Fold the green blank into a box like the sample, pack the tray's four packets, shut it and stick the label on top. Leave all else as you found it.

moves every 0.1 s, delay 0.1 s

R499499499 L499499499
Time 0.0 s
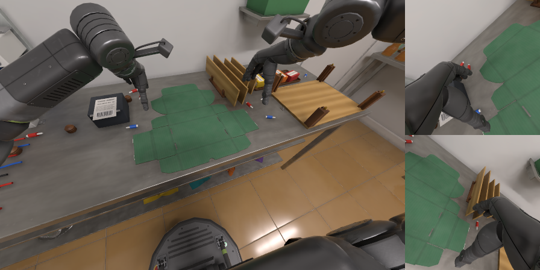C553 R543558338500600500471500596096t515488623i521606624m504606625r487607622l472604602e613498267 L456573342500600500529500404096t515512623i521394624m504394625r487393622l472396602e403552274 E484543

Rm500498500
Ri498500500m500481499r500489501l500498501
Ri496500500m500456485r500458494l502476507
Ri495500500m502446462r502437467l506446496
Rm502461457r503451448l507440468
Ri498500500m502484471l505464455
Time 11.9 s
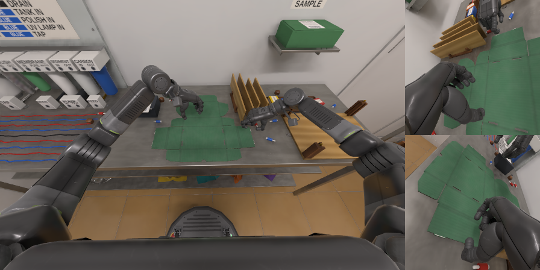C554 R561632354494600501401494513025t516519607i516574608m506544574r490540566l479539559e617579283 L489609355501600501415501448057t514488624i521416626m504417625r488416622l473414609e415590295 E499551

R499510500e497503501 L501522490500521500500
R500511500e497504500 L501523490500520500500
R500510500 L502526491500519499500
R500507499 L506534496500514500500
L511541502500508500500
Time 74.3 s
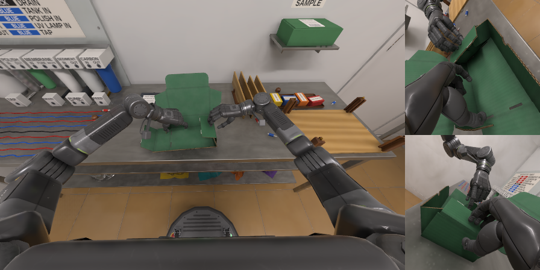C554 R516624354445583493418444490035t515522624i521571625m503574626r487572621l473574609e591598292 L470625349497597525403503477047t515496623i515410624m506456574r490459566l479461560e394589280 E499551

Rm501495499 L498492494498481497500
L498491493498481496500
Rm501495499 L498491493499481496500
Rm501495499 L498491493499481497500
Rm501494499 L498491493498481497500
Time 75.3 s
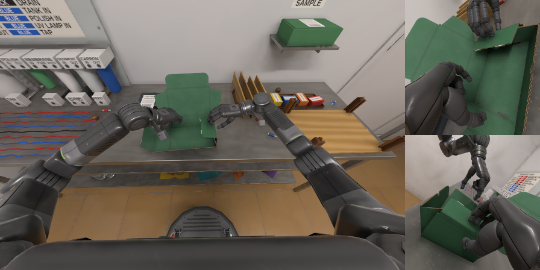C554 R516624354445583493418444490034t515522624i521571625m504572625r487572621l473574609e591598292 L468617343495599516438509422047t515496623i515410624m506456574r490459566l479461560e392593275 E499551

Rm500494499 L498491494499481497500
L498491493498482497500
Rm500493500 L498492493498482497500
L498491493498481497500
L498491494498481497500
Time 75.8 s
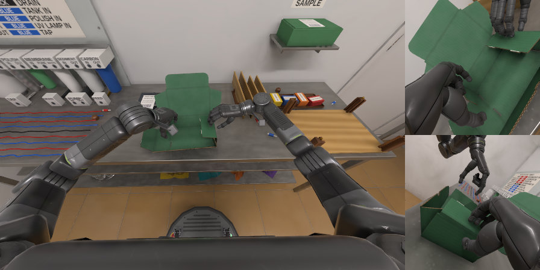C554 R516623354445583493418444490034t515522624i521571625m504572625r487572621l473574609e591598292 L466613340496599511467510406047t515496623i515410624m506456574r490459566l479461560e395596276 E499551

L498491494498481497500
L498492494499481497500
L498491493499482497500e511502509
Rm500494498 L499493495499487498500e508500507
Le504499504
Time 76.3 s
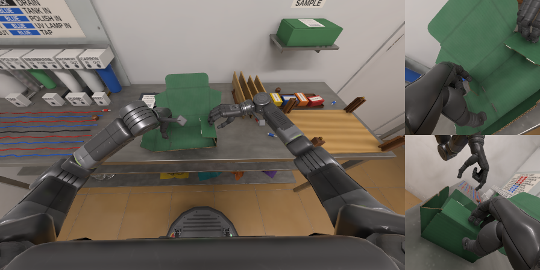C554 R516623354444583493418444489034t515522624i521571625m504572626r487572621l473574609e590598292 L465609336499600508500508400047t515496623i515410624m506456574r490459566l479461560e401598279 E499551

L500499499
hold
L500500499500500500500
Rm501493499
Lt500507500i501491498m499498507r499501502
Lt500519498i503477494m498485527r499497520l501501510
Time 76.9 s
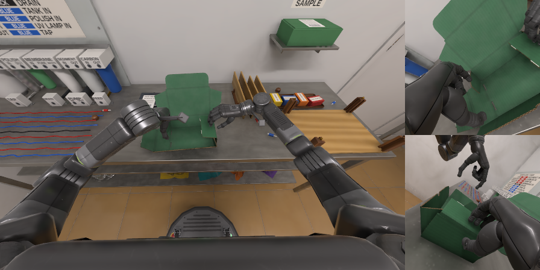C554 R516623354445583493418444489034t515522624i521571625m504572625r487572621l473574609e590598292 L465608336500600508506508400048t515496623i515410624m506456575r490459566l479461560e402598280 E499551

Lt499532490i505467487m497447539r496470544l498489534
Lt499531485i505471486m498425526r496427540l493451543
Lt498521486m500432503r498420517l490417513
Lt500509492i502493495r501443493l491431489
Lt501503496l497465478
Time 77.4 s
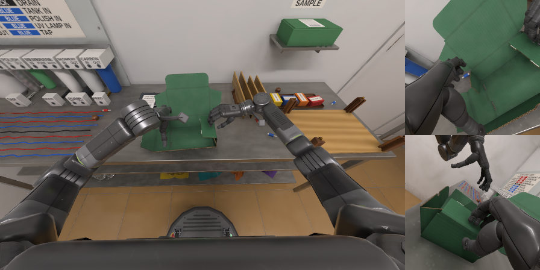C554 R516623354445583493418444490034t515522624i521571625m504572625r487572621l473574609e590598292 L465608336500600508506508400096t514535608i521372608m504376612r486384613l470394600e402598280 E499551

Lr501491494l500490489
L501500501500497500500l501496495
L503506505499490500500
L506512509498483499500
L507515512498480499500
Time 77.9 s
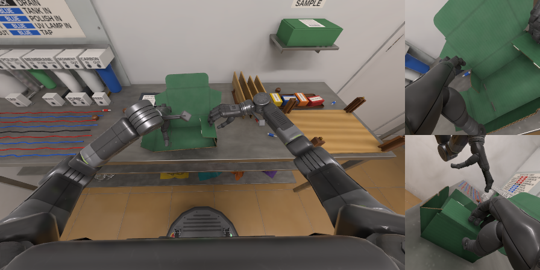C554 R516623354445583493418444490034t515522624i521571625m504571625r487572621l473574609e591598292 L466610337499600507514507401096t515536606i521370607m504370608r488369604l469375583e404599281 E499551

L507515512498479500500
L506515512498479500500
R501502499 L507515512499479499500e523502511
L507516511499480499500e512486518
R501501499 L506515510498482499500e503475522
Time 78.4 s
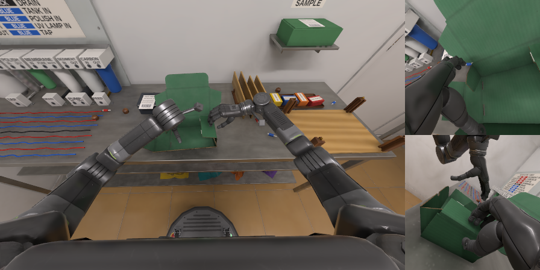C554 R516623354445583493418444490034t515522624i521571625m504571625r487572621l473574609e590598292 L469618344499600503548503413096t515536606i521370607m504370608r488369604l469375583e417603286 E499551

L502516507497487499500e501483515
L500517503496492498500e502497504
L499514497496497497500
Rm500494498 L498509493497499497500
Rm500495498 L497506491497500497500
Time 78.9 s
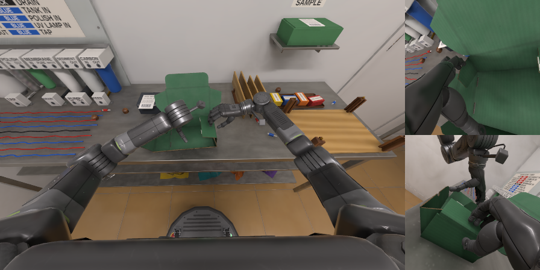C554 R516623354445583493418444489033t515522624i521571625m504570625r487572621l473574609e590598292 L470626345502600497562497422096t515536606i521370607m504369607r488369604l469375583e418597291 E499551

Rm500496499 L495508488497502498500
L493510483497509498500m499504503
Rm500498500 L491512479498515499500t500500501r500502502l501501502
R500502499m500498500 L492513482502514501500t500496503i500502501m501506504
Rm500499500 L495515489506509503500t500491506i500505503m501507504r500504504l501503505
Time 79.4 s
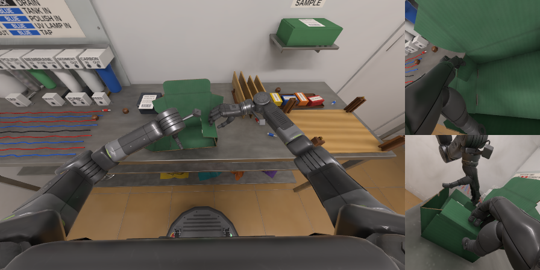C554 R516623354445583493418444490033t515522624i521571625m504569624r487572621l473574609e590598293 L467629339502600496552495415096t515536607i521370607m502366605r488370605l469375584e411599286 E499551

Rm500500501 L498514496507504504500t500483511i499510506m501509506
L499512499505500503500t500485509m501509506r500504503l501503504
Rm500500501 L498509502t501489508i500503502m501507505
Rm500500501 L497509504500497501500t502493505i500497499m500504503
Rm501500501 L496508506500497501500t503497502i500494497m499502502
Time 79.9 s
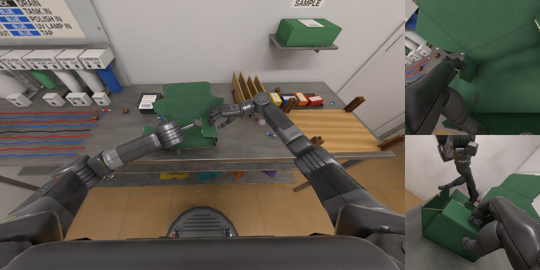C554 R516623354445583493417445490033t515522624i521571625m504570625r487572621l473574609e590598293 L466631338498600506549506413096t512533609i521379613m505369607r488375610l471380589e408601284 E499551

Rm501501501 L496507507500497500500t503498502i500495497
L497506507500497500500
L498506506500496500500
L499502504500497500500t503495503i500501501m500504503r500502502l501501501
L499501505500497500500
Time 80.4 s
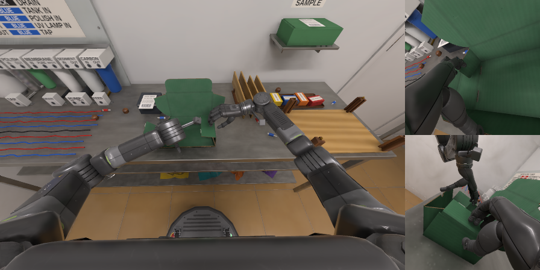C554 R516623354445583493417445490034t515522624i521571625m504572626r487572621l473574609e591598292 L465631340497600505553506416096t511535608i521374609m503369608r488375610l471380589e410601284 E499551

L499501505500497500500
L499502505500497500500
hold
Rm499500499
L500504501500499501500
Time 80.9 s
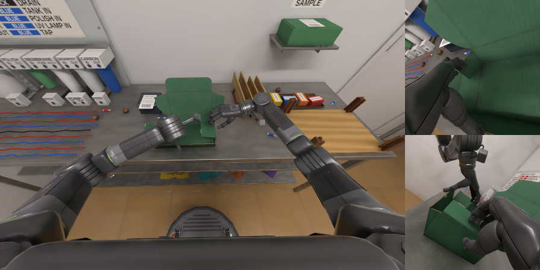C554 R516623354445583493417445490034t515522624i521571625m504572626r487572621l473574609e590598293 L465630342498600505556505417096t511534608i521375610m503371609r488377612l471381590e411600285 E499551

hold
Rm500499500
hold
R500501500 L500506500
R500503500 L500507500
R500504500 L500509500
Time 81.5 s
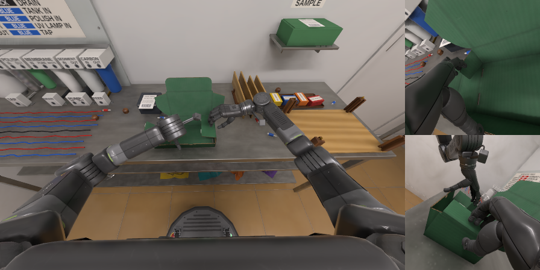C554 R516624354445583493417445489034t515522624i521571625m504572625r487572621l473574609e591598293 L465630342498600504556505417096t511533608i521375610m503371609r488377612l471381590e411600285 E499551

R499505500 L500510500
L500511500501500502500
L500512500503500503500
L500513500504500503500t504495504e500502498
Rm501498501 L500515500504499504500
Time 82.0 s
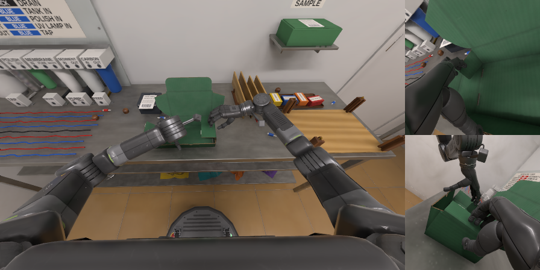C554 R516624354445583493417445490034t515522624i521571625m504572625r487572621l473574609e590599293 L465631342497600506556507417096t511535607i521375610m503371609r488377612l471381590e411601285 E499551

Rm501497501 L500516500505499505500
L499517500505499505500
L499518500505499505500
hold
Rm500496499
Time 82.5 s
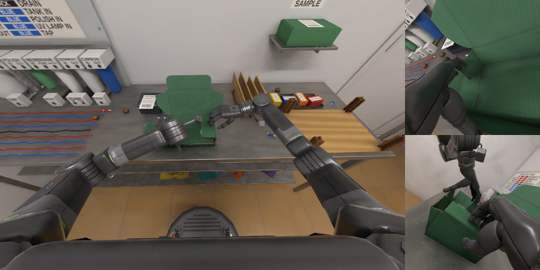C554 R516624354445583494417445490035t515522624i521571625m504573626r487572621l473574609e590599293 L465630343495599509556510418096t509534608i521375611m504371609r488377612l471381590e411600286 E499551

hold
Rm500495499
hold
L498515500503500504500r500499499
L498504499500501502500t506498502i500499499m500501501r500497498l499498498
Rm500495499 L498493500498503500500t506501499i500497497m500499499r500494495l499495495
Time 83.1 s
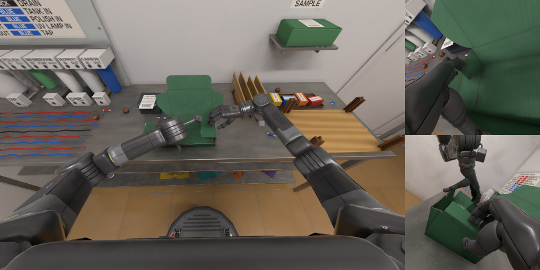C554 R516624354445583493418444489034t515522624i521571625m504572626r487572621l473574609e590599293 L465630343496600508555509417096t510534608i521375610m504371609r488377611l471381590e411600286 E499551

R500503501 L500484504497506499500t504502498i500496497r500493494l498495494
L501478509498509498500t502503497m500499499l499496495
Rm500495499 L501479514498512498500t501502499
L501484516499513499500
L501491511e495489504
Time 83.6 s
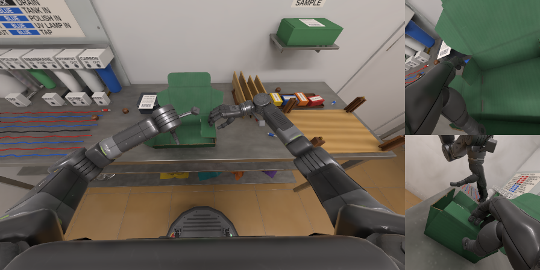C554 R516624354445583493418444489034t515522624i521571625m504572625r487572621l473574609e590599292 L465623346499600502543502410096t515537606i521371607m504370608r488369605l470376584e409596287 E499551

L500497504e497494502
hold
L500500499500500500500
hold
L500504500498500499500
L500511500495500498500
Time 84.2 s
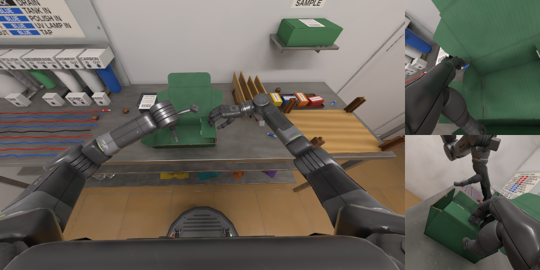C554 R516624354445583493418444489034t515522624i521571625m504572625r487572621l473574609e590599292 L466622348499600502539502408096t515537606i521371607m504370608r488369605l469375584e408594288 E499551

Rm500494498 L499513497494501498500
L499511491495501498500
Rm499494499 L498509487497501499500
L499510485499502499500
L500512486501502500500m500505504
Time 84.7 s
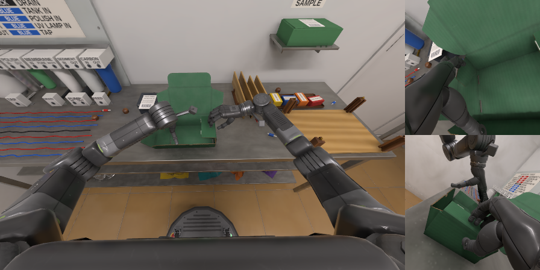C554 R516625354445583493418444489034t515522624i521571625m504572625r487572621l473574609e590599292 L465626345502600495538495408096t515537606i521371607m504365605r488369605l469375584e407595286 E499551

L500514489502501501500m500508506
L501514493503499502500m500510507
Rm501495499 L502514497504497502500m500512507
L505511500502493501500m501513508
L507508503499489500500m501513508
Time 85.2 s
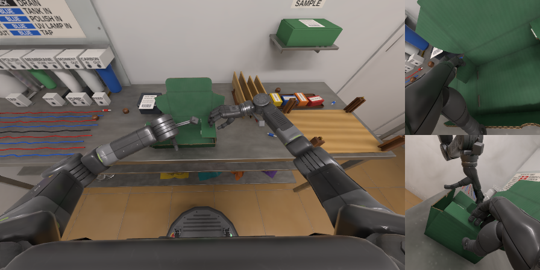C554 R516625354445583493418444489034t515522624i521571625m503571625r487572621l473574609e590599293 L465630343499600505538505408096t515537606i521371607m503364604r488369605l469375584e405598283 E499551

L509506504496487499500t499499500m501513508
L510507506496486498500m501512507
L510507507496485498500t503500500m501512507
L509507506496485498500t507500500
L507508504496489499500t508500500
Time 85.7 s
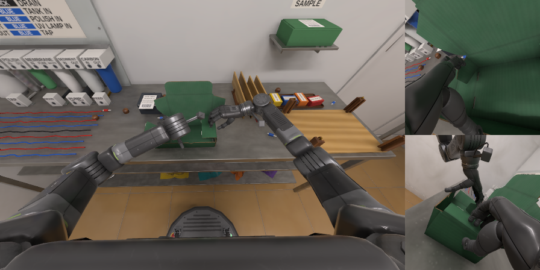C554 R516625354445583493417445490033t515522624i521571625m504569625r487572621l473574609e590599293 L469630345498600505557506418096t509536606i521371607m504369607r488369605l469375584e415601288 E499551

Rm501497500 Lt508500500
Rm501498500 Lt508500501
L501509499497499498500t508499501
Rm500499500 Lt508499501
Lm500510507
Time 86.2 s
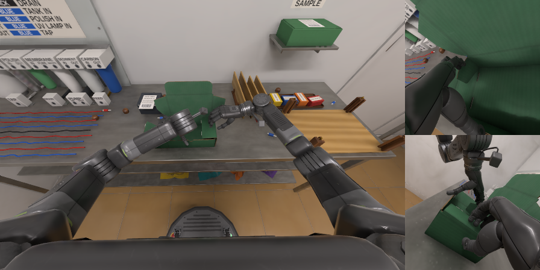C554 R516625354445583493417445490033t515522624i521571625m505569625r487572621l473574609e590599293 L470630346497600505564505424096t514537606i521371607m505370608r488369605l469375584e420601290 E499551

hold
Rm499500500
Lm500511506
R498501501500500497500i500501500r500498500l500499500
R495501501501502490500t500505500i500499500m500498500r500494500l500494500
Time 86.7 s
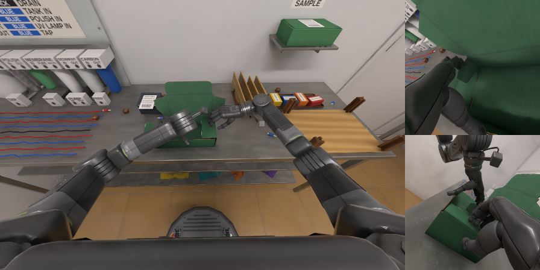C554 R516625354445583493417445490033t515522624i521571625m504570625r487572621l473574609e590599293 L470630346497600505565506424096t516537606i521371607m504369608r488369605l469375584e420602290 E499551

R492500501501503483500t500507499i500497500 Lt505498501
R490501501501504480500 L501509499t504498502
R490502501501504479500 Le499500500
R490503501502504479500t500496501i500500501m500501501r500504500l500504500
R491504502502503480500i500498500r500501500l500501500
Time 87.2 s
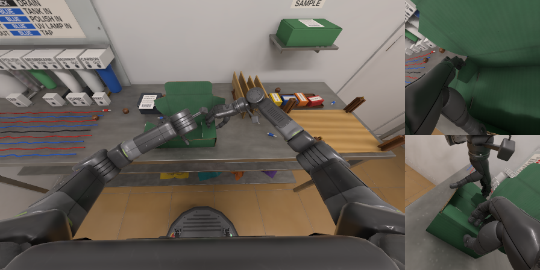C554 R514626354468595497405468493025t515528623i521569625m504569625r487566621l473568609e591594296 L470630346497600505565505424096t516536607i521371607m504370608r488369605l469375584e420601290 E499551

R493508504501502482500t500505499m500499499r500498500l500498500 Lm500511506
R497512505500501483500m500498499 Lt503499500
R499515504500500483500t500508499i500498500m500497500r500497500l500497500
R500516502501500485500 Lt502500500
R502518501500500493500i500496499m500497500l500498500
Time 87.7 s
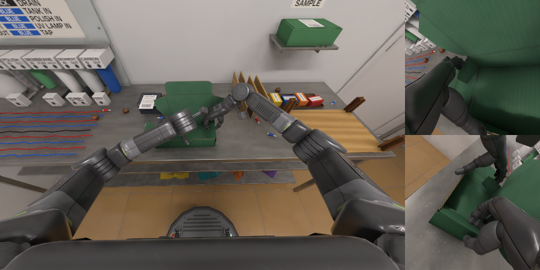C554 R513630355499600500400499495024t515529623i521567625m504568625r487565621l473567609e587587302 L470629346497600505565506424096t516536606i521371607m504370608r488369605l469375584e420601290 E499551

R504518501500500502500t500505499i500495499m500497499r500499500l500498500 Lm499510506
R507517501499500508500l500498500
R508515500499500509500t500506499r500498500e508509491
R506511500t501506498i500495499m500498500 Lt501499500
Rt501506499r501497499 Lm499511505
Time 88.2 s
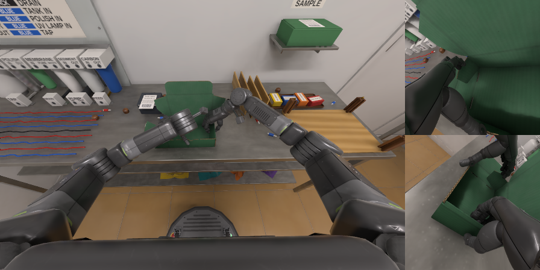C554 R514636356497600500400497495019t515532623i521565625m504566624r487565622l473564609e587590301 L471630347497600505564506424096t516536606i521371607m504370608r488369605l469375584e420601290 E499551

Rt501506499i499494499m500497500r501496499
R503505500t501507498i499493498m500496499l500499500
Rt501509497i499492498m500495499
Rt501510497i500491498l500498500 Lm499509506
Rt501511497i500491498r500496499
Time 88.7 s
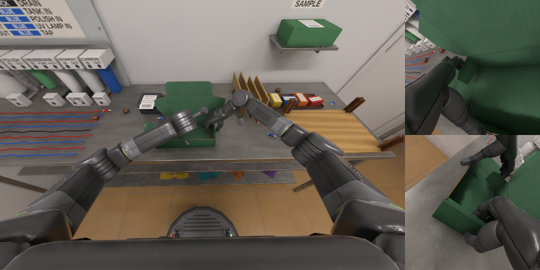C554 R514637356496600500400496495015t515534623i521564625m504565624r488564621l473563609e587590300 L471630347497600505564505424096t515537605i521371607m504370608r488369605l469375584e420601290 E499551

Rt501511497i500491498m500495499 Lt501500501
Rt501513496i500490497r500496499
Rt502514496i499489497m501494499 Lt501500500
hold
Rt502516495i499488496m500494498r501495498l500499500
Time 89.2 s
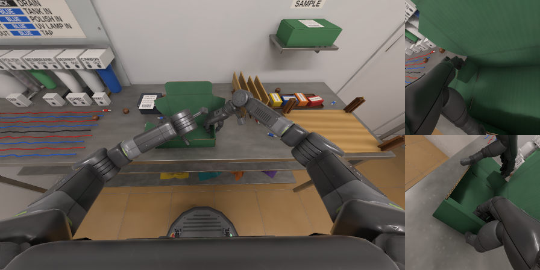C554 R514637356496600500400496495013t515535623i521563625m504563625r487563621l473562609e587590300 L471630347497600505565506424096t515537606i521371607m504369608r488369605l469375584e420601290 E499551

Rt502517494i500487496m500493498
Rt502518493l500498500
Rt502519493i500486496m500492498
Rt502520492i499486495m500492497
Rt502522492i499485495l500498499
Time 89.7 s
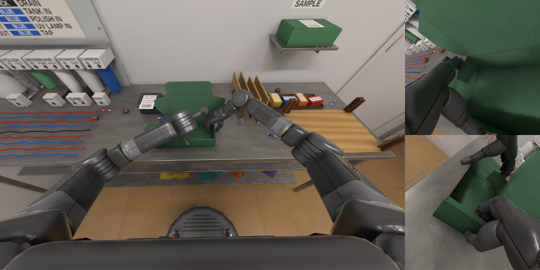C554 R514637356496600500400496495010t515536623i521561625m504562625r488562621l473560609e587590300 L471630347497600505565506424096t515537605i521371607m504369608r488369605l469375584e420601290 E499551

Rt503523491i499484494m501492497 Lm500511506
hold
Rt503524490i499484494m501491497r500496499
Rt503525489i498483493m500491496 Lt502499500
L501505497
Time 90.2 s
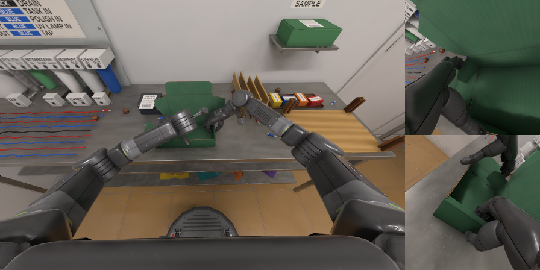C554 R514637356496600500400496495009t515537623i522561625m504561625r488561621l473560609e587590300 L471630347497600505565506424096t515537605i521371607m504369608r488369605l470375584e420601290 E499551

Rt503527488i499482493m500490496r500495498l501499500 L501499495
L502488493t501495506i500506505m499508506r500506505l502505506e492483511
Rt504528487i500481492m501490496r500495498 L503475491498501498500t500489509i500511509m499510508r500512510l502510511e484455525
L501470492499503499500t499490509i500512510m500510509r500513510l502511511e481444527
Rt504529486 L500476496500507500500t499492506i500512509m500510508r500513509l501512510e484455517
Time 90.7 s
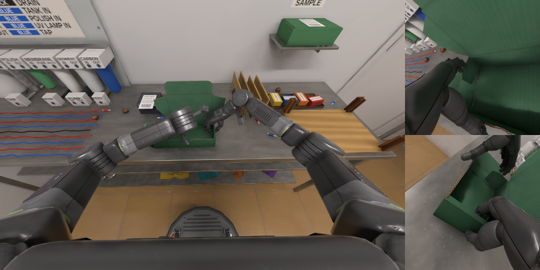C554 R514637355496600500400496495007t515538623i522560625m504560625r487560620l473560609e587590300 L472625344498600503564504423096t516531611i521376612m504378615r488375610l471381590e417593294 E499551

L500485499501510501500t500494503i500513508m500512507r500513508l500511508e487471507
L501489502502512501500t500495503i500515507m500513505r500513505l500509506e488483502
L500490503502513501500t500495503i500515505m500512503r500513503l500509506
L500490503502514501500t500493504i500512502m500511501r500511501l501507504
L500490503502513501500t500492504i500509500m500512500r500512500l501506503
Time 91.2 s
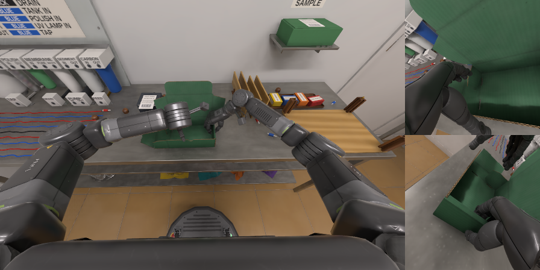C554 R514637355496600500400496495006t516538622i523559625m505560625r487560620l474560609e587590300 L472617344497600506550506414096t515519619i521398625m504397625r488397621l472397603e410579298 E499551

L502491501502513501500t500491504i500510500m500512500r500511500l500507503
L506493498502513501500t500489503i501510500m500512500r500512500l500511503
L511494495502513501500t500490502i501504500m500505500r500505500l500506502
L517496491501512500500t500491500i500503500m500504500r500505500l500504500
L523499486500512500500t500490500i500503500l499500499
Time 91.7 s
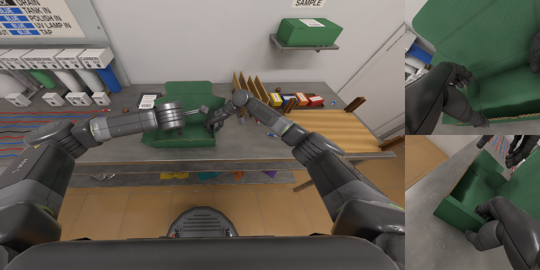C554 R515637355497600500400497495006t516538622i523559625m505560625r487560620l474560609e587590300 L474613344497599510529510405075t515504625i521414626m504414625r488414622l473415610e406576297 E499551

Rt503527486i497481491m500490495r501495498l500498499 L528501482499512500500t500490500m500502500l499498499e512500506
L531502480498512500500t499500500i500500499l499497498
L532501481499511500500t500487500i500508499m500505499l499497498
L532503481499511499500t500500499i500501500m500501500l499494498
Rt503526488 L533503483499510499500t500498499m500499500l499496498
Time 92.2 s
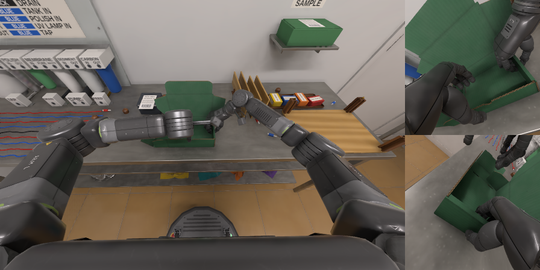C554 R514637355497600500400497495005t516539622i521559624m504559624r488559620l473559608e587590300 L488614336499600509509509401060t515493625i521418625m504418625r488417622l473418611e412577300 E499551

L533504486499509500500t500501499l499498499
L534505491499508500500t500498500l499497499e526502509
L534506495500507500500e526501508
L534506497500507500500e527502507
L534506498500506500500e528503505
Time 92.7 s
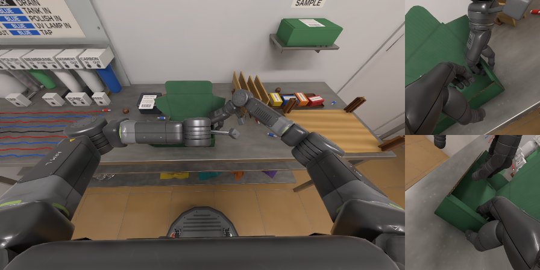C554 R514637355497600500400497495005t516539622i520559624m504559624r488559620l473559608e587590300 L505616331500600507494507400057t515490624i521418625m504417625r488417622l473418611e424579304 E499551

L527505499500505499500
L514502500
hold
hold
hold
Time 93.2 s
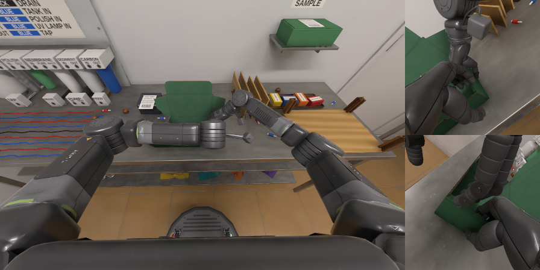C554 R514637355496600500400496495005t516539622i520559624m504559624r488559620l473559608e587590300 L516619331501600507487507401057t515489624i521418625m504417625r488417622l473417611e433580306 E499551

hold
hold
L499498498
hold
Rt503525489r500496499
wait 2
Rt502518493i500486495m500492497 L498504499500501500500
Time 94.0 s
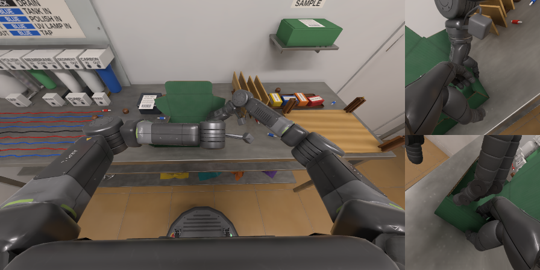C554 R514637355496600500400496495005t516539622i520559624m504559624r487559620l473559608e587590300 L515619331501600507487507401057t515489624i521418625m504417625r488417622l473417611e433580306 E499551

Rt501513495i500489496m500494497 L497509500500502500500
Rt500509498i500491497m501495498r501497499l500500501 L497512500
Rt500507498i499492497 L498511500500501500500
Rt500506498m500496498r500498500 L499510499
Rt500506498i499493498m500497499r500499500 L499511498
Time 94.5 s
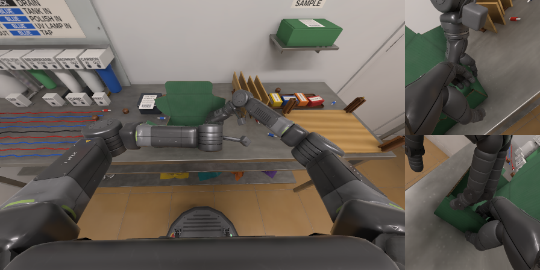C554 R514637355496600500400496495006t515537623i521559624m505559624r488559620l473559609e587590300 L515622331501600508485508401057t515489624i521418625m504418624r488417622l473417611e431582305 E499551

Rt500505499i500494498m500498499 L499513498
Rt501505499m500498500r500499500 L499515498m500499503
L499515498
hold
Rr500498499 Lm500497505
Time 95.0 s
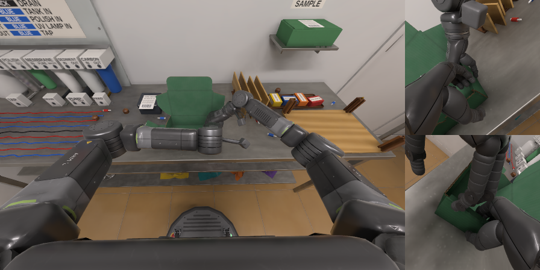C554 R514638356496600500400496495006t515537623i521558624m504558625r488558621l473559609e587590300 L515624332502599511485511402056t515489624i521418625m504419622r488417622l473417611e431583305 E499551

hold
Lm500495506
Rr500499500
Ri500495499 Lm501494506
Lm501493505
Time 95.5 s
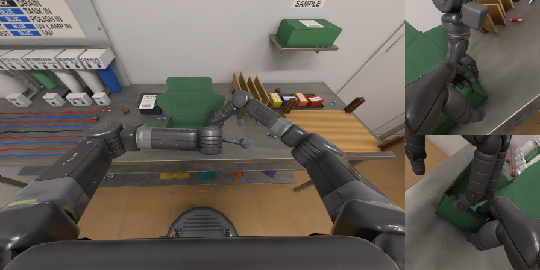C554 R514638356496600500400496495006t515537623i521558624m504558625r487558621l473559609e587590300 L515623332502599511485512402056t515489624i521418625m504420624r488417622l473417611e431583305 E499551

Lm501492505
hold
R500500500t501505499m500497499r500498499 L500515497m501491505
Rt501504499l499500500 L500517497
Rm500498499 L499519497m501490505
R500501500t501504499i499496499r500499500 L499520498
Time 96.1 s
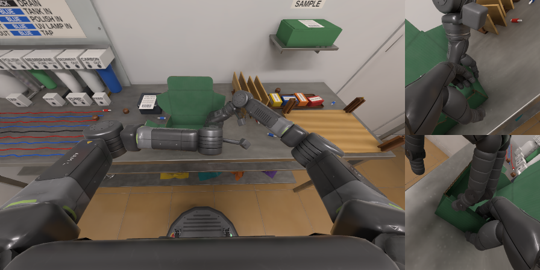C554 R515638356496600500400496495006t515537624i521558625m504558625r487557621l473559609e587590300 L515623332502599512486512402056t515489624i521418625m504419625r488417622l473417611e432583305 E499551

Rl500499500 L498520498m501490504
Ri500497499 Lm501489504
Rm500499500
Rt502504499 L499520499m500489505
hold
